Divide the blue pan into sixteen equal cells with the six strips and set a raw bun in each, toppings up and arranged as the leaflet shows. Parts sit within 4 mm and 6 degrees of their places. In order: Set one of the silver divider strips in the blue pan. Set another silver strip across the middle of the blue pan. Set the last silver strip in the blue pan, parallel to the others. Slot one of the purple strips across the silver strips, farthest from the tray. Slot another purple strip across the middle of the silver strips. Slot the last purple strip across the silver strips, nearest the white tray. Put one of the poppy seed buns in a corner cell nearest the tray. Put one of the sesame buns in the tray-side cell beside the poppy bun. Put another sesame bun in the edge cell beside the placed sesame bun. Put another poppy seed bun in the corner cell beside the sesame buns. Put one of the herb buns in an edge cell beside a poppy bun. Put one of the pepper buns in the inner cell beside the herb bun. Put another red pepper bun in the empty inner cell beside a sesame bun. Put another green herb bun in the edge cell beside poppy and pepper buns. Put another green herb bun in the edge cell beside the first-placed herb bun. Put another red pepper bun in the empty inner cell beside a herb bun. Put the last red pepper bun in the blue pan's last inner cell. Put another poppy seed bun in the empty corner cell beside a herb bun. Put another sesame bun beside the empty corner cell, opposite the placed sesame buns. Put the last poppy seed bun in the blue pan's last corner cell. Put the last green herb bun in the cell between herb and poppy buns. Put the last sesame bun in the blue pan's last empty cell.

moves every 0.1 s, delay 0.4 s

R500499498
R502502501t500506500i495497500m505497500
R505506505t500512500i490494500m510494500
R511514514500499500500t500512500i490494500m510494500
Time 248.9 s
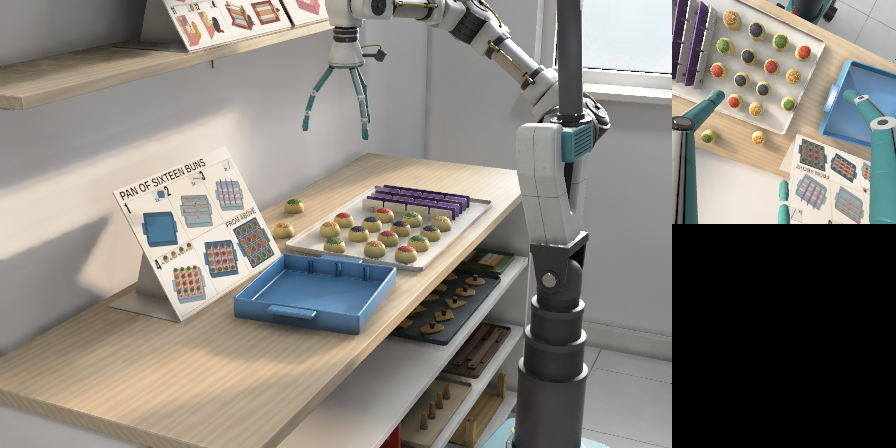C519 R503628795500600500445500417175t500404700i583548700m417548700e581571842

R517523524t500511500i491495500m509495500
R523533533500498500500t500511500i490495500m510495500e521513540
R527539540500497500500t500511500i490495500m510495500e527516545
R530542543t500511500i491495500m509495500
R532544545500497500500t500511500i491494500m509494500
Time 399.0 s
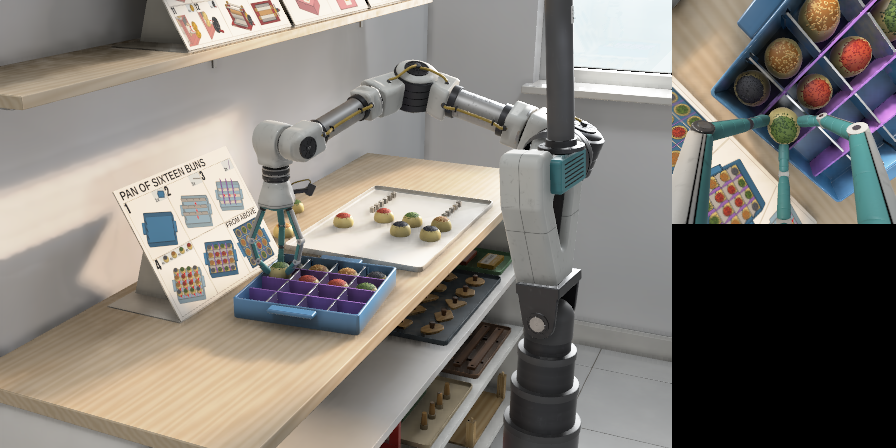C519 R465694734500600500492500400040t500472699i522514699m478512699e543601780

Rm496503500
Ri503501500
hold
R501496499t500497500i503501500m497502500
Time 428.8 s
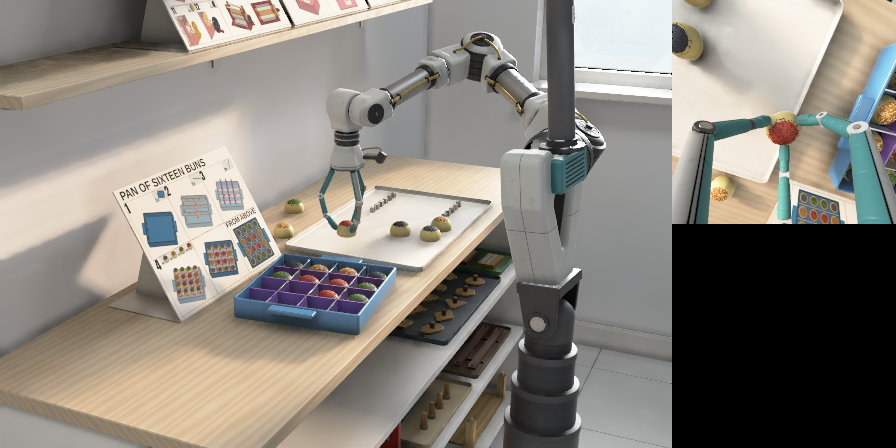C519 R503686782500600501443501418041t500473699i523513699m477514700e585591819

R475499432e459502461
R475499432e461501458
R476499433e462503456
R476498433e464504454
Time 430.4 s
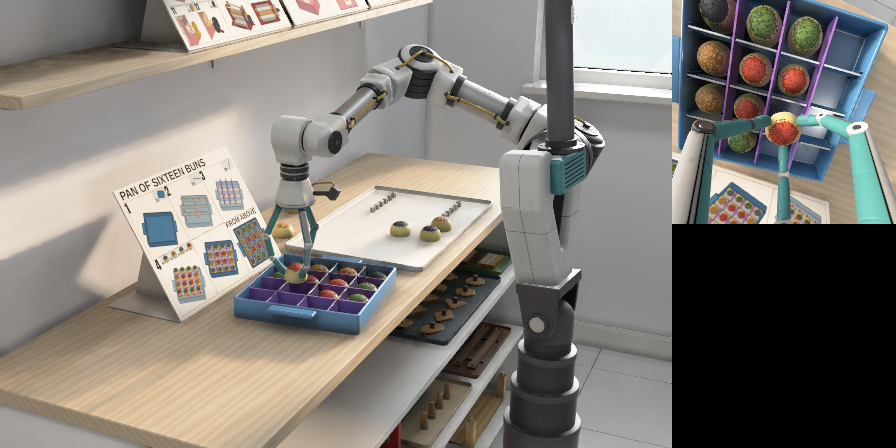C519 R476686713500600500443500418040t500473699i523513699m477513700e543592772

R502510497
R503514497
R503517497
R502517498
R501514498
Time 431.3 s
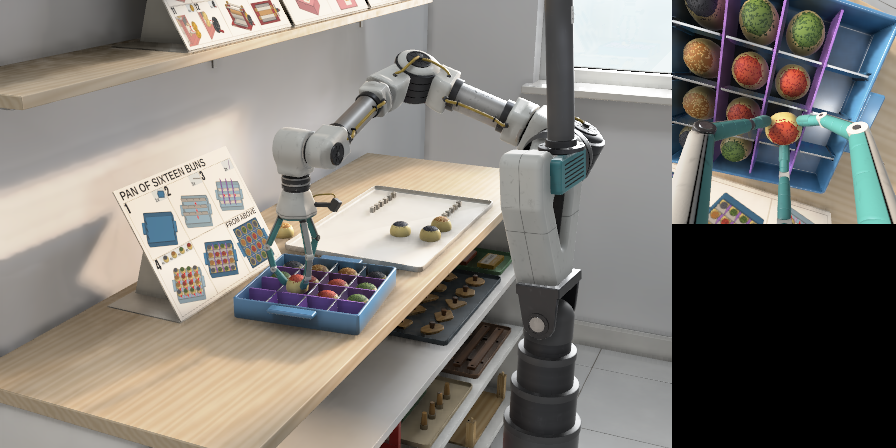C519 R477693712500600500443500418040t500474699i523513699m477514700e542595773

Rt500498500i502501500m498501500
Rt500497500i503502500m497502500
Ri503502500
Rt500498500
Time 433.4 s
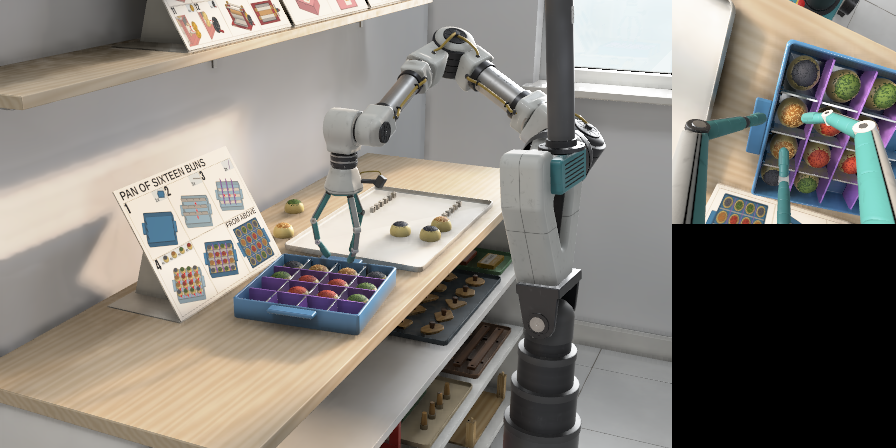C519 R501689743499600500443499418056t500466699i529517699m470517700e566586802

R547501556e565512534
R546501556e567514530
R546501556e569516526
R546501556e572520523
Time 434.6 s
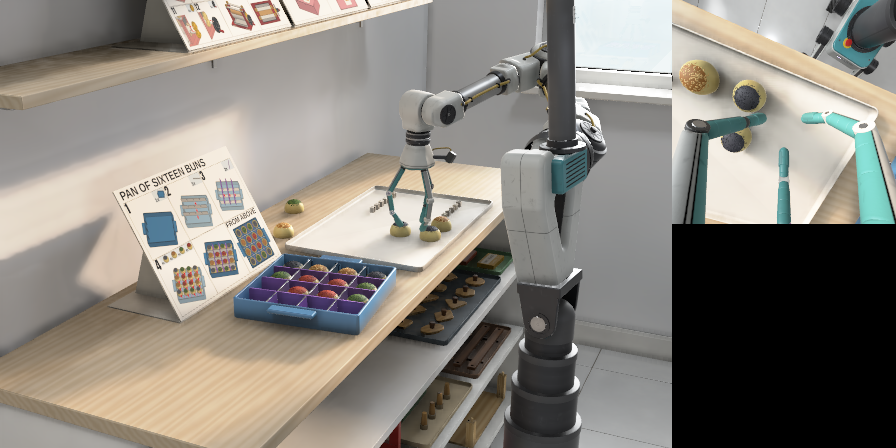C519 R548691802499600499443499418056t500466699i529517699m470517700e630598832

hold
hold
hold
R500502499
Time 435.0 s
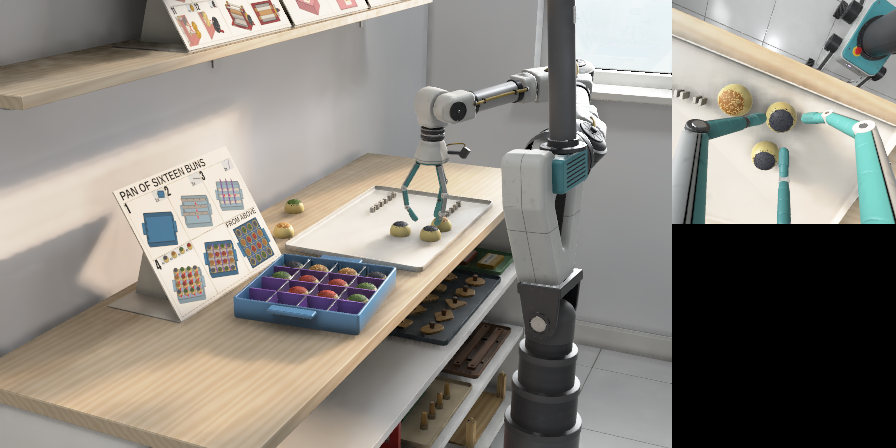C519 R557691813499600500443499418056t500466699i529517699m470517700e645608833

R500505499
R500511499
R500515499
R500517499
R500517499t500502500i498499500m502499500
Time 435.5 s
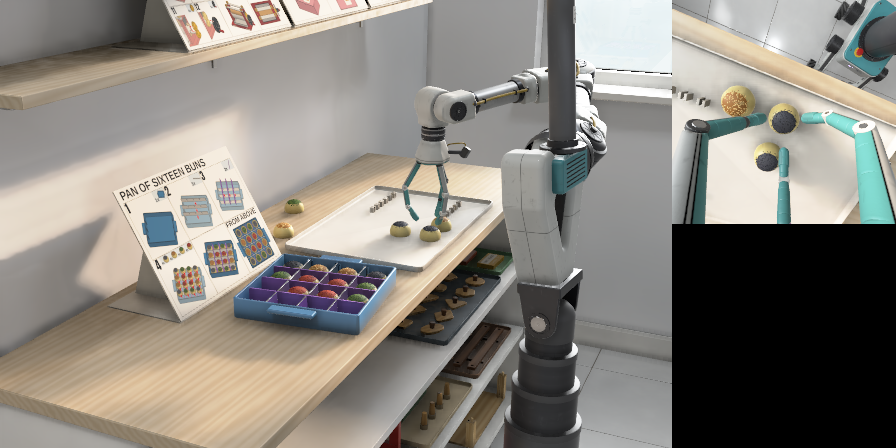C519 R557691813500600500443500418056t500466699i529517699m470517700e646608833

R500514499t500503500i496497499m505498499
R501511498t500507499i491495498m509495498
R501506499t500501500i499499500m501499500
Ri502501501m498501501
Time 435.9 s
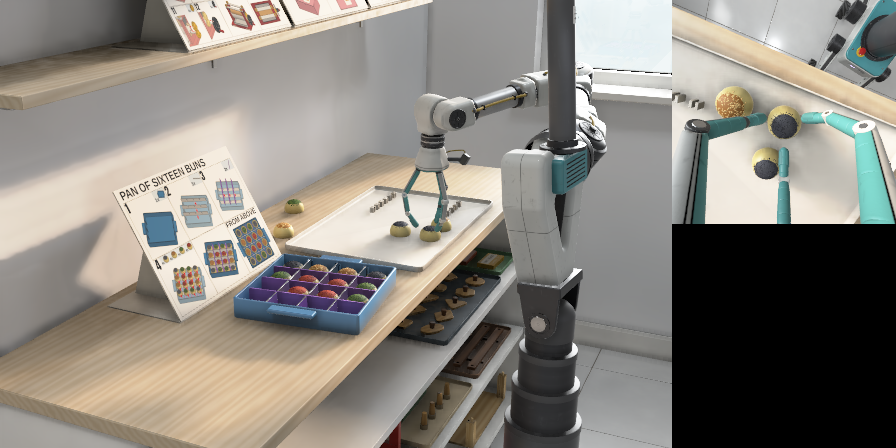C519 R557696814500600500443500418056t500466699i529517699m470517700e645610833

Rt500497501i504502502m496502501
Rt500501501i499499501m502499501
R500499498t500504500i496498500m504498500
Rt500505500i495497500
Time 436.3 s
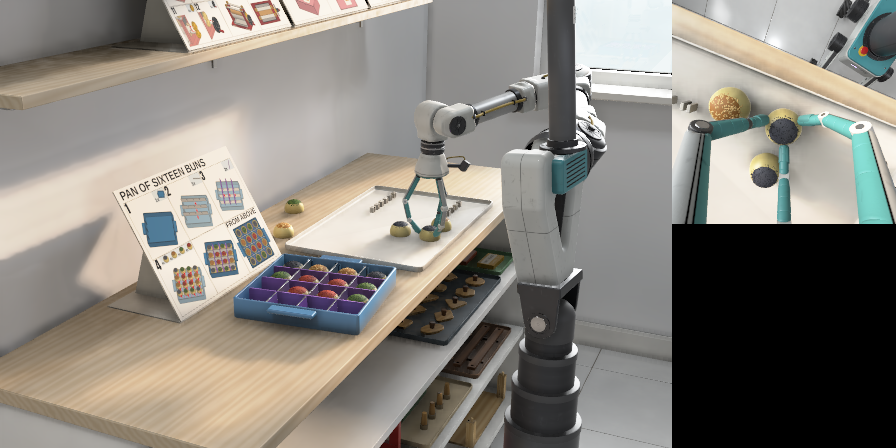C519 R557700814500600500443500418046t500470699i525515698m475515699e645611834

Rt500501500i499499500m501499500
Rt500505499i494496498m507496498
Rt500508498i490494497m510494497
Ri491495497
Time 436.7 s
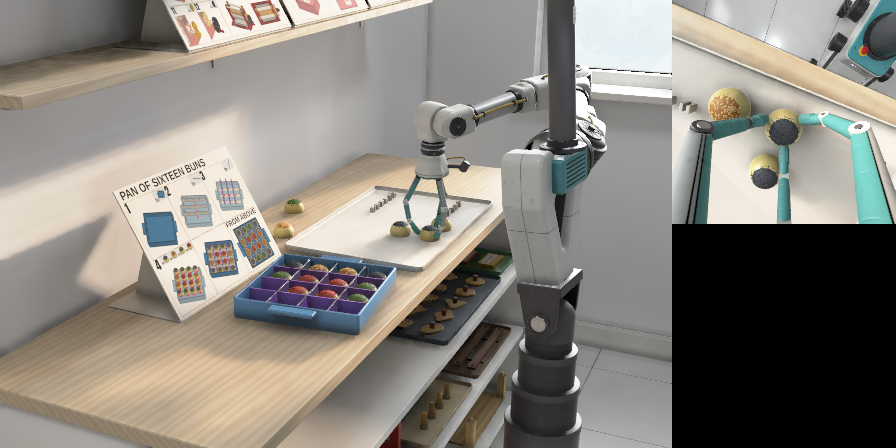C519 R557700814500600500443500418046t500470700i525515700m475515700e645612834

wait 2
R500492499
R500485498
R499471497
R498462493
R493463482
R488472468
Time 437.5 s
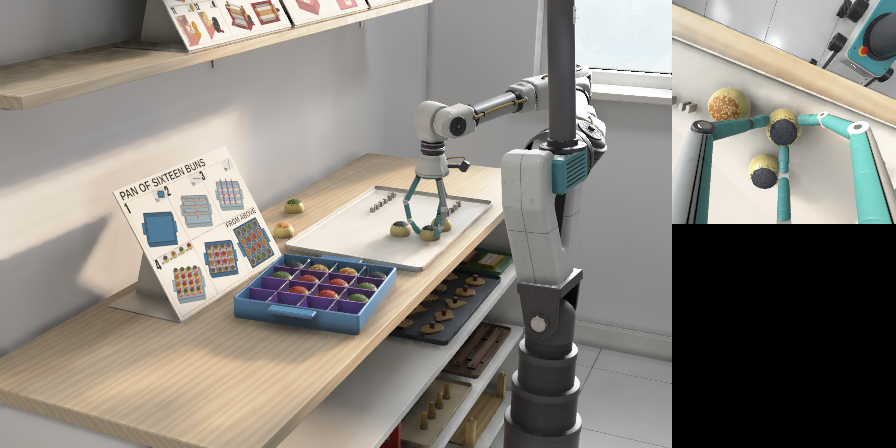C519 R557699814500600500443500418043t500472699i524514699m476514699e645612834

R481483453
R476491442e455474498
R473497435e447472496
R472498433e442474493
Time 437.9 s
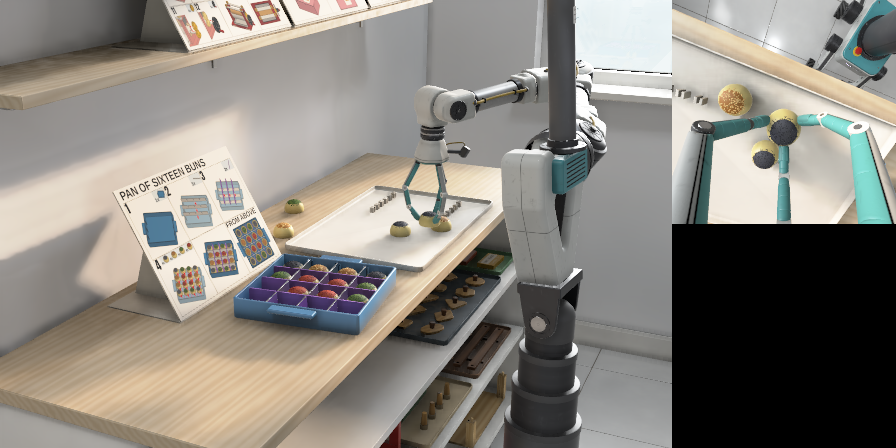C519 R556689811499600500443500418043t500472699i523513699m476514699e645608833

R472499432e439475489
R472499432499500500500e437478485
R473499432e437479481
R473499432e436483477
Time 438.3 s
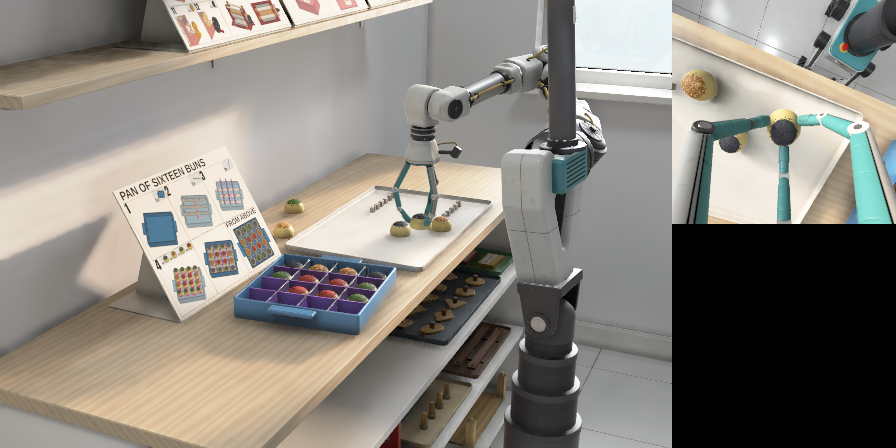C519 R548686793500600501443501418042t500473699i523513699m476514699e631600833

R473499432e437484473
R473499432t500505499i492497499m509495498e438486469
R473499432e440489466
R473499433e442491462
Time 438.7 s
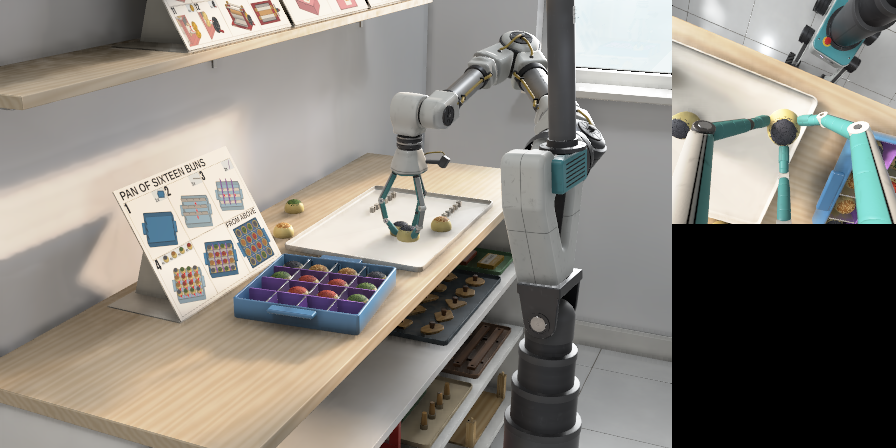C519 R539686771501600501443501418042t500473699i523513699m476514699e609591828

R472499433e443495459
R472499432e446495456
R473499432e449498454
R473499432e452500451
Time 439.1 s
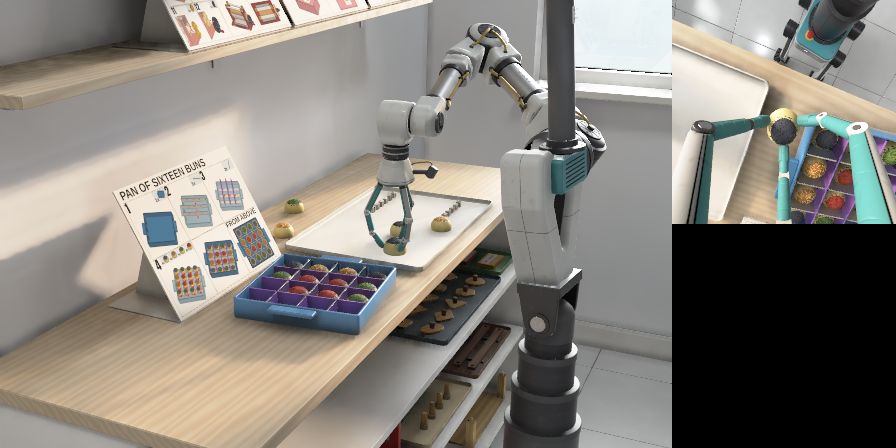C519 R530686750501600501443501418041t500473699i523513699m477514699e587585817

R473499432e456502450
R472499432e459503448
R473499432e462505446
R473499433e465507445
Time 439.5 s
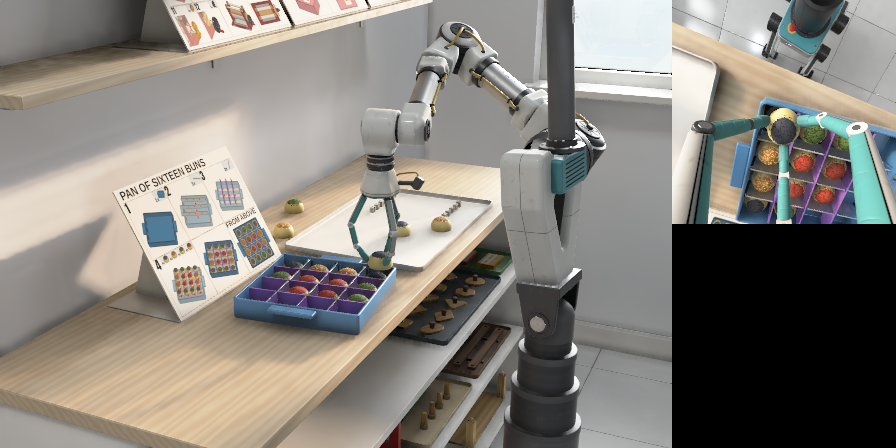C519 R521686731501600501443501418041t500473699i522513699m477513699e568583802

R475499437e470509448
R476499442e475509451
R482499455
R488499468
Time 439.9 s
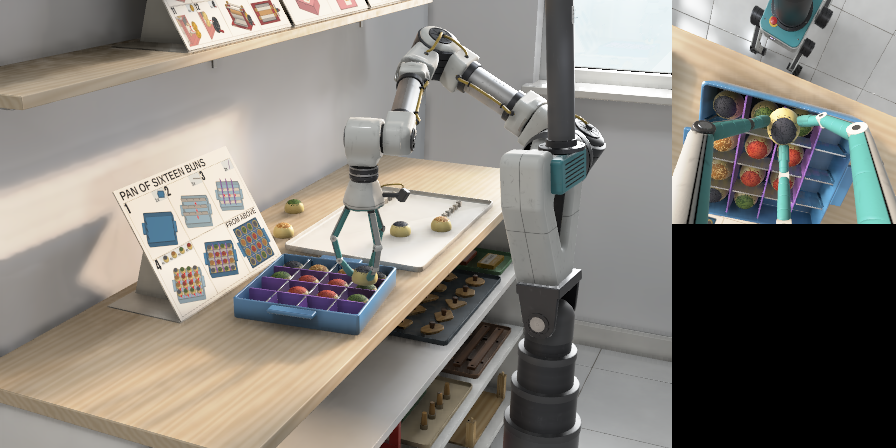C519 R511686707501600501443501418041t500473699i522513699m477513699e553583784

R494499482
hold
hold
hold
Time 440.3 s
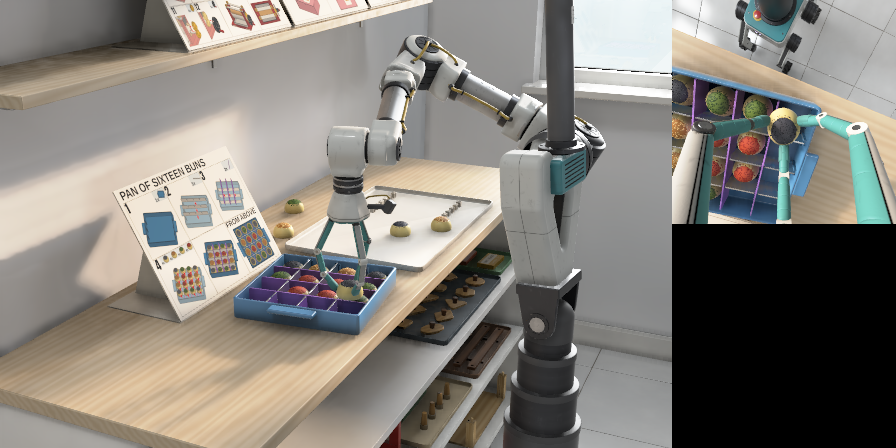C519 R503686689501600501443501418041t500473699i522513699m477513699e544586767

hold
hold
hold
hold
R501500500
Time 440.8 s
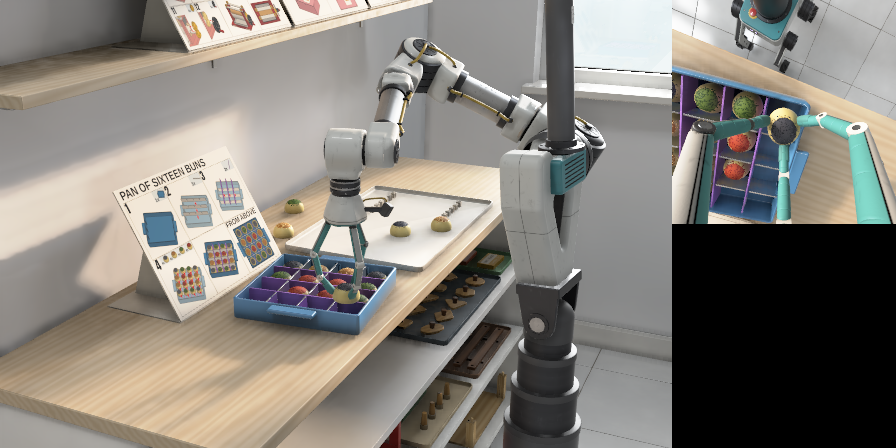C519 R502686686500600500443500418040t500473699i522513699m477513699e543587764

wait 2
R500504499
R500509499i494496498
R499515498
R499518499
R500518499
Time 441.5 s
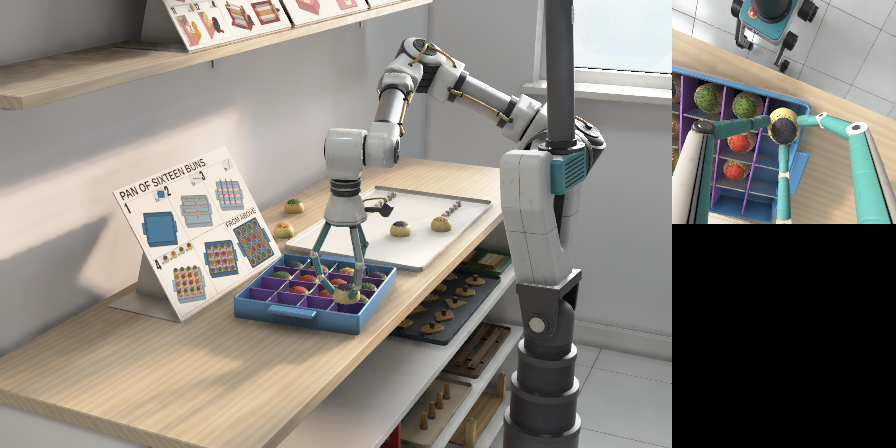C519 R502687686500600500443500418040t500473699i522513699m477513699e543587764

R500516499t500504499i495497498m505496498
Rt500501500i498499500m502499500
R501503499t500499500i501500500m499500500
Rt500499500i501501500m499501500
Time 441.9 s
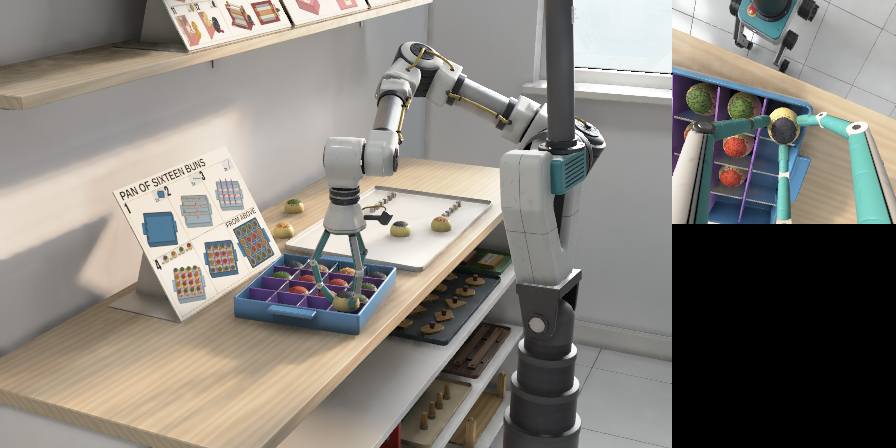C519 R502691686500600500443500418040t500473699i523513699m477513699e541589764

Rt500498500i502501500m497502500
R500499499t500497500i504502500m496503500
Ri503502500
Rm496502501
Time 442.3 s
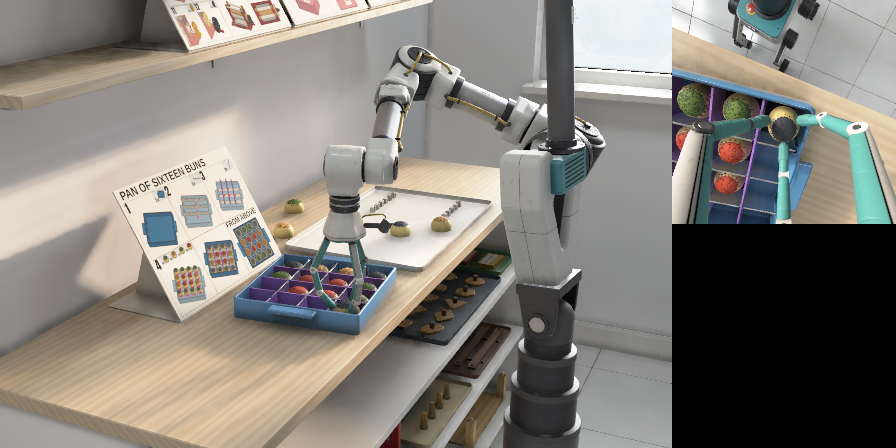C519 R502695686500600500443500418041t500472699i523513699m478513699e540591763

Rm495502501
hold
Rt500502500i498499500m499500501
R502499500t500508500i493496500m502499501
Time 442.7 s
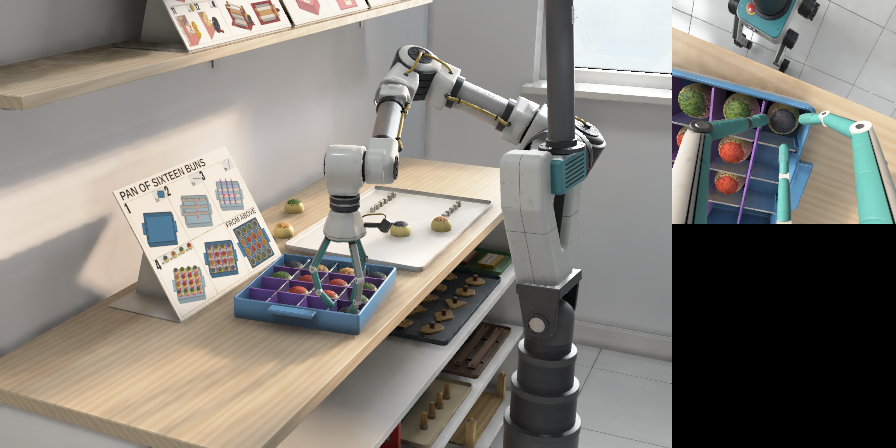C519 R502694686500600500443500418047t500469699i527515699m476514698e541591763

R504499500t500510500i491495500m502498501
R506499500t500504500i496498500m503498500
R506498499t500503500i497498500m504497500
Rm504498500e502496500
R503499499i497498499m503499499
Rt500507498i491495497m508496497
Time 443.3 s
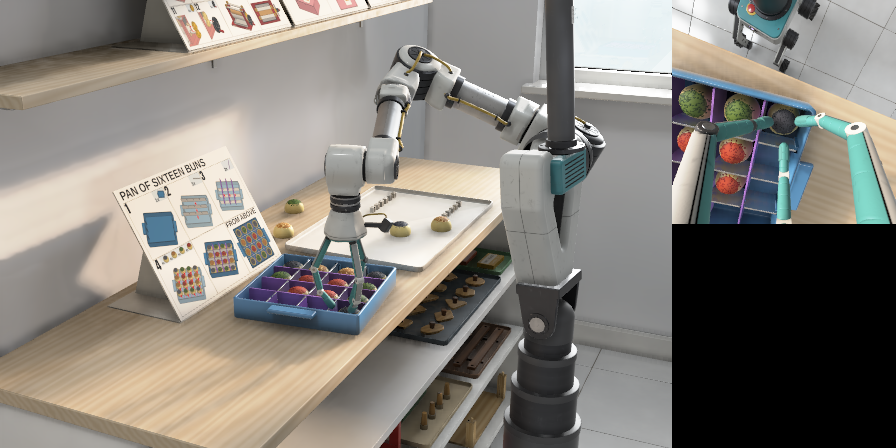C519 R502694686500600500443500418035t500478699i520511699m477513699e541591764

Rt500502500i498499500m503498500
Rt500502500i498499500m503498500
Rt500498501i503502502m497501502
Rt500501500i498499500m501499500
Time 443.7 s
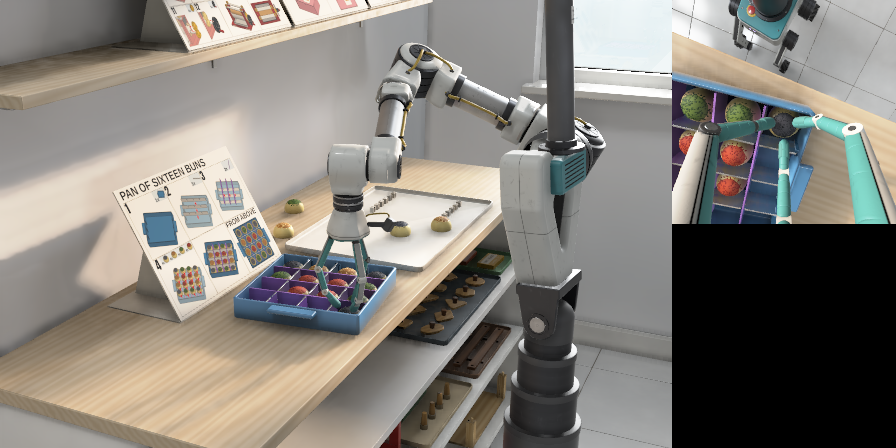C519 R504694686500600500443500418029t500479699i518510699m481511699e541590764

Rt500505499i493496498m507496498
R500502499t500500501i501501501m500500501
R500505499t500498501
R499506499
R498505499
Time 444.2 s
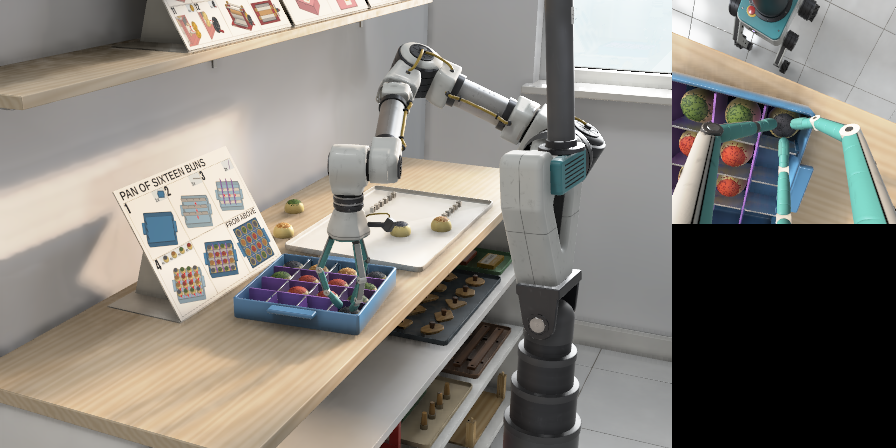C519 R504694686500600500443500418021t500483699i514508699m485508699e541589764

R497502499m499501500
R496500499
R497495499
R499492499
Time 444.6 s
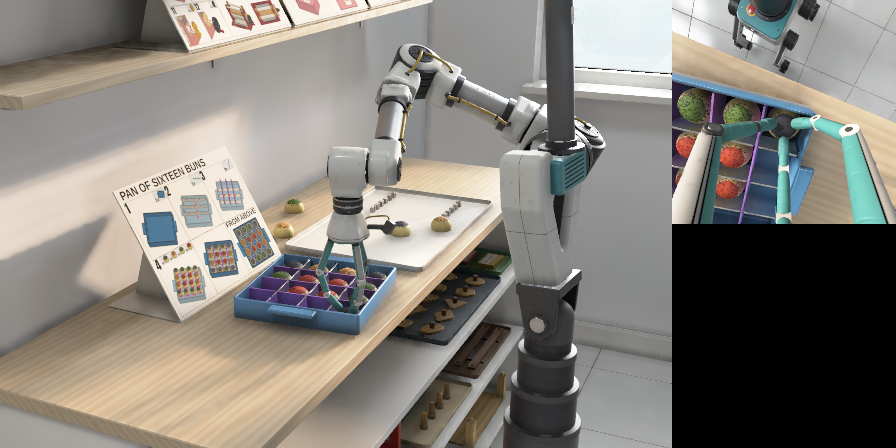C519 R503696686500600500443500418023t500482700i516509700m485509700e541590763

R500492499
hold
hold
hold
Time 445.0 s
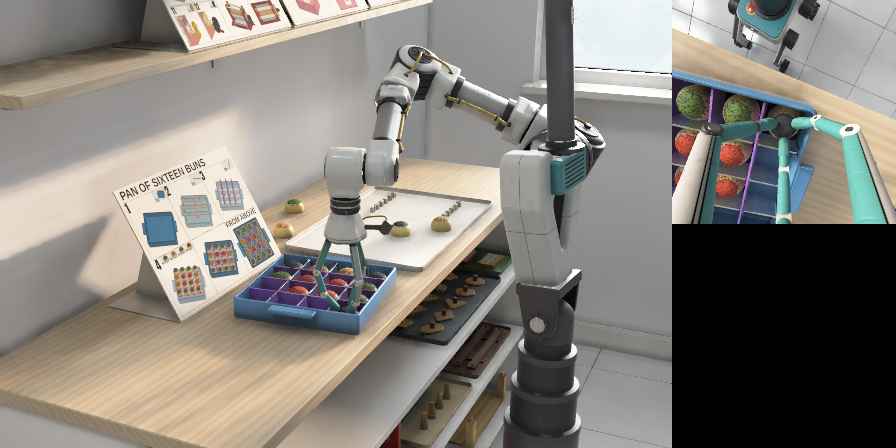C519 R502695686500600500443500418024t500482700i516509700m484509700e541591763

R501493500t500498500i502501500m498501500
R502487503t500492500i507504500m493504500
R507482513t500487500i512506500m489507500
R512483525t500487500i512507500m488507500e515487528
R519488541e521487541
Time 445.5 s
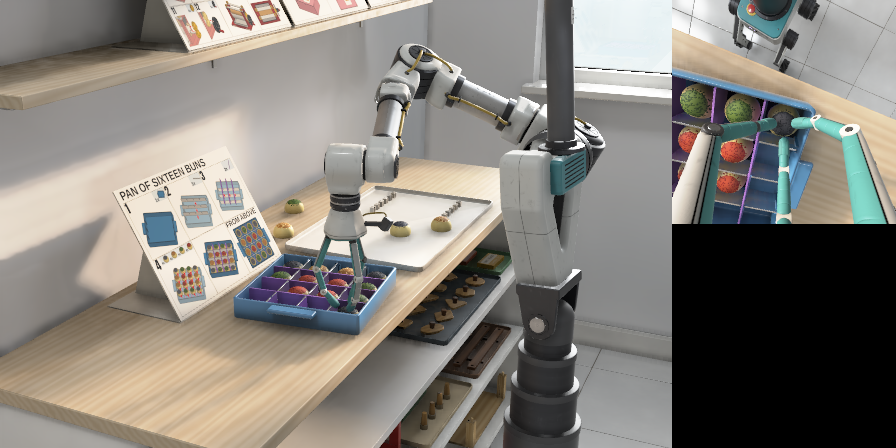C519 R502694686500600500443500418024t500482700i516509700m484509700e541590763

R524494553e526489550
R528498561e531492556
R529500564e535494558
R530500565e538497557
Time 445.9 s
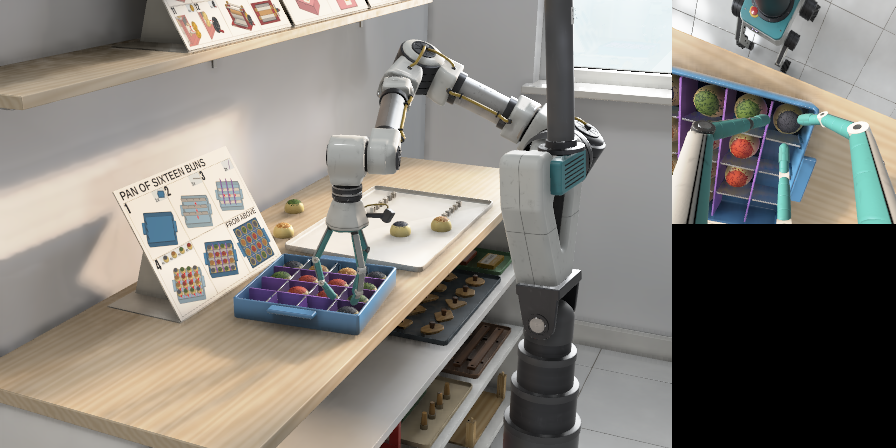C519 R504690690500600500443500418049t500469700i527515700m474516700e543587767

R529501564e541498555
R529501563e545500554
R529501563e548502551
R529500563e551506550
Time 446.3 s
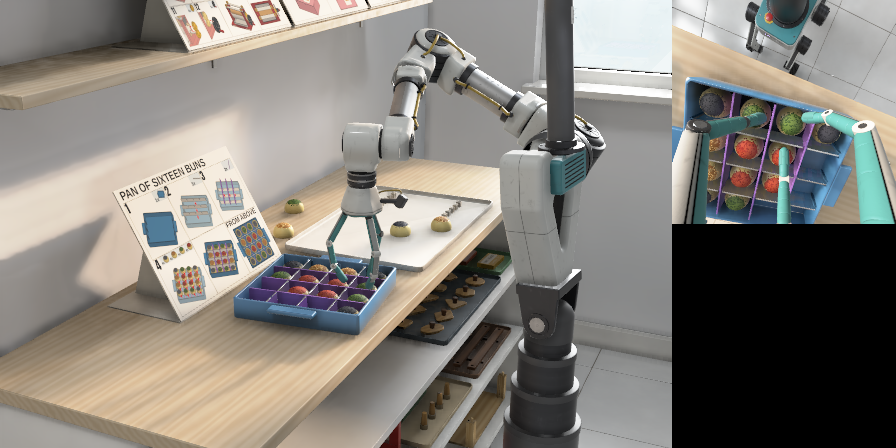C519 R512688708500600500443500418057t500466700i530517700m470518700e553584784

R529500564e555507548
R529500564e559508545
R529501563e561510541
R529501563e564513538
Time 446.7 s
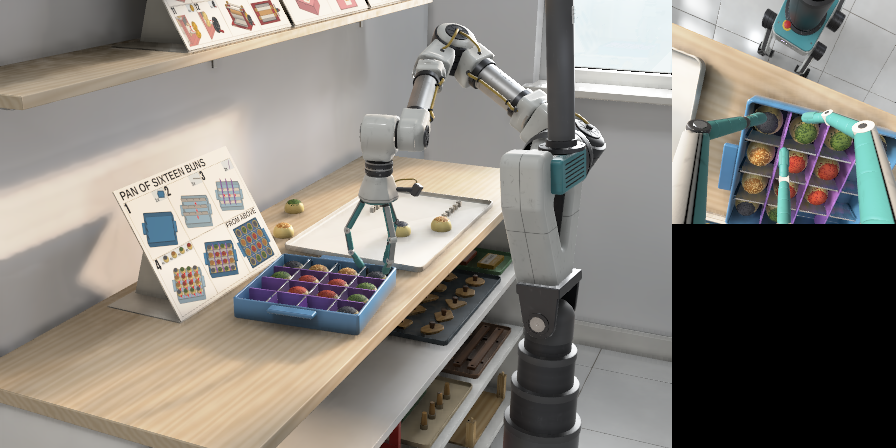C519 R520689727500600499443499418057t500466700i530517700m470518700e567583802

R529501563e566517535
R529500563e568519531
R529500564e570521527
R528500563e569523522
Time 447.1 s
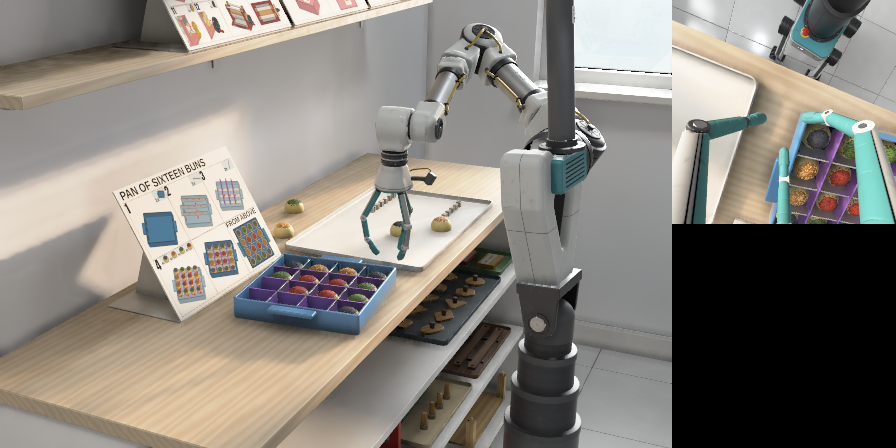C519 R530689751500600499443499418057t500466700i530517700m470518700e586586817

R528501563e567525517
R529501563e567527513
R529501563e565529509
R529500564e562530505
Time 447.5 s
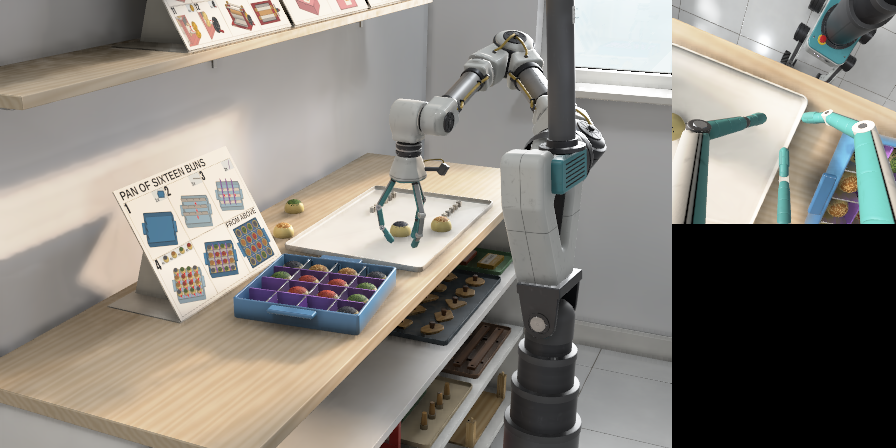C519 R540690772500600499443499418057t500466700i530517700m470518700e608591828

R529500564e558532502
R529500564e554531499
R528500563e548530497
R527500559e541526495
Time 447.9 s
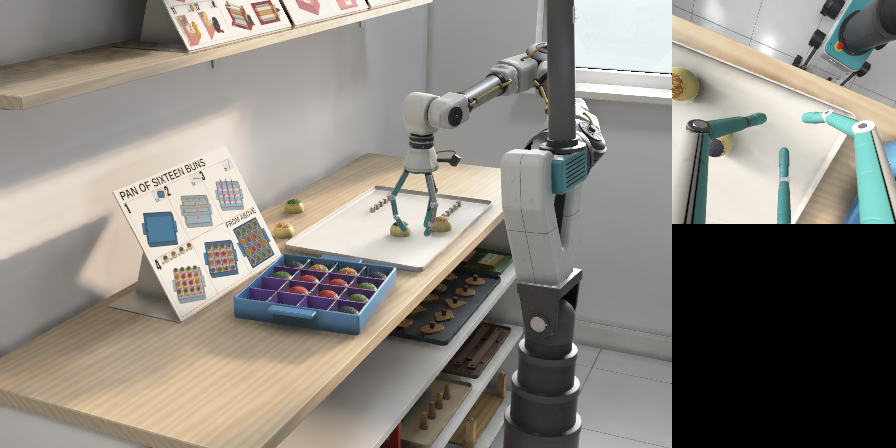C519 R549690793500600499443499418057t500466700i530518700m470518700e630600833

R525501553e534525495
R519500541e525521496
R513499529e516518498
R507499515e510509498
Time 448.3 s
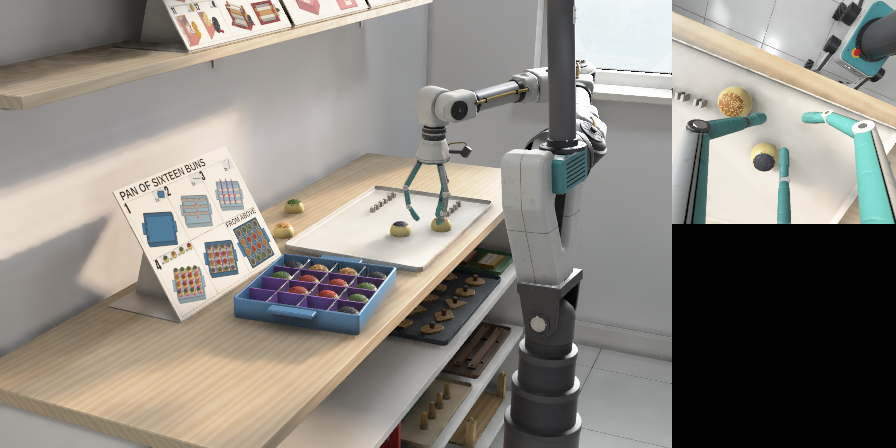C519 R557690812500600499443499418057t500466700i530518700m470518700e648610833

R503499506e505504499
Re502503500
hold
hold
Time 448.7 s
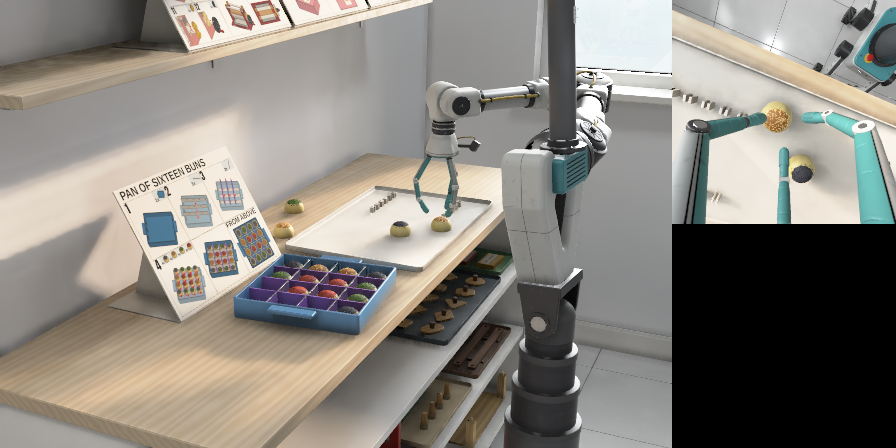C519 R566691830500600499443499418057t500466700i530518700m470518700e657617831

hold
hold
R500501499
R500504499
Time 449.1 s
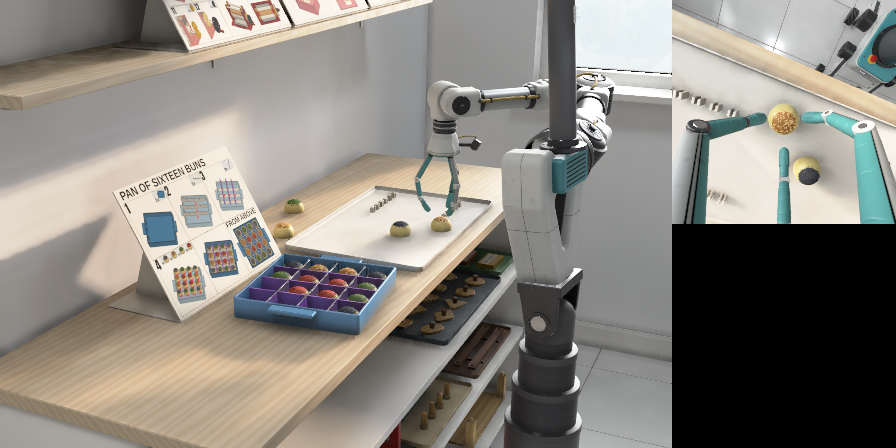C519 R566691832500600500443500418057t500466700i530518700m470518700e658617831

R500510499
R500514498
R500517498
R500517498t500502500i498498500m503498500
R501515498t500505499i494496498m506496498
